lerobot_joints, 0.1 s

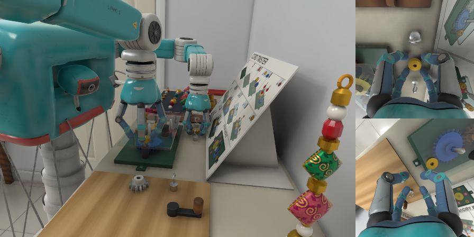R joints 104 59 -87 119 105 -78 55, 394 -163 102, 0 0 -100, 92 39 0, 35, tips 0 -24 123, 24 0 123, 0 24 123, -24 0 123. L joints 85 40 -76 96 -92 85 127, 469 109 14, 0 0 -100, 59 81 0, 39, tips 0 27 123, 26 0 123, 0 -26 123, -26 0 123. Torso joints 333. Base. Camera 595 -604 314, -24 91 -34, 96 27 3
{"right_j1.pos": 104.3, "right_j2.pos": 59.2, "right_j3.pos": -87.3, "right_j4.pos": 118.7, "right_j5.pos": 104.8, "right_j6.pos": -77.7, "right_j7.pos": 55.2, "right_grip.pos": 28, "right_thumb_x.pos": 0.0, "right_thumb_y.pos": -24.3, "right_thumb_z.pos": 123.3, "right_index_x.pos": 23.8, "right_index_y.pos": 0.0, "right_index_z.pos": 123.0, "right_middle_x.pos": 0.0, "right_middle_y.pos": 23.9, "right_middle_z.pos": 123.4, "right_ring_x.pos": -24.0, "right_ring_y.pos": 0.0, "right_ring_z.pos": 123.0, "left_j1.pos": 85.1, "left_j2.pos": 40.0, "left_j3.pos": -75.7, "left_j4.pos": 95.8, "left_j5.pos": -92.2, "left_j6.pos": 85.3, "left_j7.pos": 126.9, "left_grip.pos": 31, "left_thumb_x.pos": 0.0, "left_thumb_y.pos": 26.5, "left_thumb_z.pos": 122.6, "left_index_x.pos": 26.3, "left_index_y.pos": 0.0, "left_index_z.pos": 123.0, "left_middle_x.pos": 0.0, "left_middle_y.pos": -26.0, "left_middle_z.pos": 122.7, "left_ring_x.pos": -26.1, "left_ring_y.pos": 0.0, "left_ring_z.pos": 122.8, "t1.pos": 333.4, "forward.pos": 0.0, "left.pos": 0.0, "turn_left.pos": 0.0}

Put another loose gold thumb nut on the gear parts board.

{"right_j1.pos": 106.8, "right_j2.pos": 57.0, "right_j3.pos": -88.8, "right_j4.pos": 118.4, "right_j5.pos": 105.9, "right_j6.pos": -76.4, "right_j7.pos": 84.8, "right_grip.pos": 27, "right_thumb_x.pos": 0.0, "right_thumb_y.pos": -24.4, "right_thumb_z.pos": 123.3, "right_index_x.pos": 23.7, "right_index_y.pos": 0.0, "right_index_z.pos": 123.7, "right_middle_x.pos": 0.0, "right_middle_y.pos": 23.5, "right_middle_z.pos": 123.3, "right_ring_x.pos": -23.4, "right_ring_y.pos": 0.0, "right_ring_z.pos": 123.8, "left_j1.pos": 85.1, "left_j2.pos": 40.1, "left_j3.pos": -75.7, "left_j4.pos": 95.8, "left_j5.pos": -92.2, "left_j6.pos": 85.2, "left_j7.pos": 126.9, "left_grip.pos": 31, "left_thumb_x.pos": 0.0, "left_thumb_y.pos": 25.8, "left_thumb_z.pos": 122.5, "left_index_x.pos": 26.0, "left_index_y.pos": 0.0, "left_index_z.pos": 123.0, "left_middle_x.pos": 0.0, "left_middle_y.pos": -26.1, "left_middle_z.pos": 122.6, "left_ring_x.pos": -26.2, "left_ring_y.pos": 0.0, "left_ring_z.pos": 122.7, "t1.pos": 333.7, "forward.pos": 0.1, "left.pos": 0.0, "turn_left.pos": 0.0}
